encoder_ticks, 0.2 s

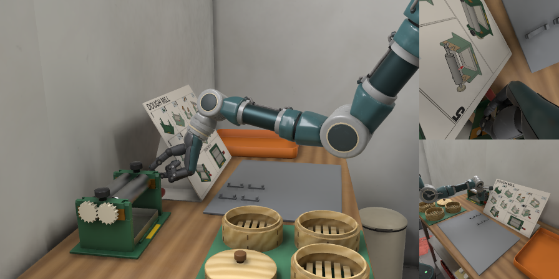R joints 16 25 42 71 29 -73 144, 529 -594 102, 93 -16 -32, -30 10 -95, 0, tips 16 35 124, 16 56 125, 7 44 72, -10 40 64, -21 40 58. Torso joints 864. Base. Camera 682 419 429, -27 -93 -24, -96 29 -3
2236,2338,2522,2856,2376,1216,3691,0,16,35,124,16,56,125,7,44,72,-10,40,64,-21,40,58,864,0,0,2048

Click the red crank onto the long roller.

2204,2290,2538,2937,2320,1216,3776,2,15,33,124,15,61,125,7,44,74,-10,40,66,-21,40,59,864,0,0,2048
